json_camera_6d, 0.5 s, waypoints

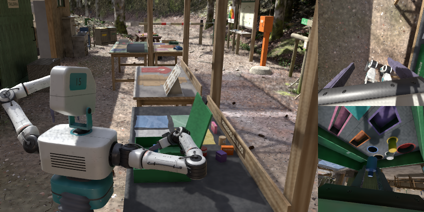R -28 241 1668, -58 38 72, -70 23 -68, 37. L -553 77 1734, -1 94 33, 96 -8 26, 128. Base. Camera 903, 1 -94 -33
{"right": {"position": [-0.028, 0.241, 1.668], "rotation": [0.421, 0.897, -0.137, -0.701, 0.226, -0.676], "gripper": 0.037}, "left": {"position": [-0.553, 0.077, 1.734], "rotation": [-0.278, -0.321, 0.906, 0.961, -0.085, 0.265], "gripper": 0.128}, "base": [0.000, 0.000, 0.000]}

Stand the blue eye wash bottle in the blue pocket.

{"right": {"position": [-0.032, 0.279, 1.690], "rotation": [0.421, 0.897, -0.135, -0.702, 0.228, -0.675], "gripper": 0.035}, "left": {"position": [-0.553, 0.077, 1.734], "rotation": [-0.278, -0.320, 0.906, 0.961, -0.085, 0.264], "gripper": 0.128}, "base": [0.000, 0.000, 0.000]}
